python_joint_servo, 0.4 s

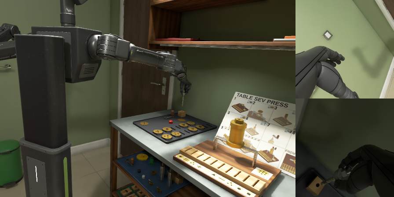R joints 75 45 -83 52 60 -51 41, 683 -433 1019, 0 0 -100, 91 -42 0, 20, tips 13 21 104, 20 54 105, 5 55 106, -9 35 48, -18 35 43. L joints 116 130 -84 117 77 -64 10, 294 608 1241, 31 14 -94, -85 -40 -34, 81, tips 13 10 103, 18 -89 104, 3 -90 105, -11 -90 102, -24 -88 86. Torso joints 842. Base. Camera -688 -717 1304, 90 37 -24, 39 -92 6
right.servo_j([1.311, 0.791, -1.440, 0.904, 1.053, -0.884, 0.715])
right.gripper.move(0.020)
right.move_thumb(0.013, 0.021, 0.104)
right.move_index(0.020, 0.054, 0.105)
right.move_middle(0.005, 0.055, 0.106)
right.move_ring(-0.009, 0.035, 0.048)
right.move_little(-0.018, 0.035, 0.043)
left.servo_j([2.023, 2.263, -1.470, 2.043, 1.338, -1.121, 0.175])
left.gripper.move(0.081)
left.move_thumb(0.013, 0.010, 0.103)
left.move_index(0.018, -0.089, 0.104)
left.move_middle(0.003, -0.090, 0.105)
left.move_ring(-0.011, -0.090, 0.102)
left.move_little(-0.024, -0.088, 0.086)
torso.move(0.842)
base.move(0.000, 0.000, 0.000)

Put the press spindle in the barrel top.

right.servo_j([1.346, 1.040, -1.430, 1.465, 0.936, -1.105, 0.994])
right.gripper.move(0.005)
right.move_thumb(0.015, 0.040, 0.098)
right.move_index(0.019, 0.045, 0.102)
right.move_middle(0.004, 0.045, 0.102)
left.servo_j([2.024, 2.264, -1.469, 2.043, 1.339, -1.121, 0.174])
